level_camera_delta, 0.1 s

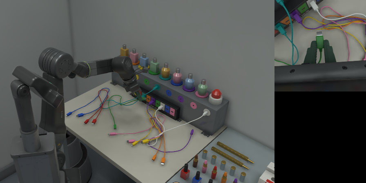R 35 926 1339, 39 91 12, 28 0 -96, 15. Base. Camera 1068, 1 55 83, 100 -2 0

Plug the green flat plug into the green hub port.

R518516508500470500485 B500500500
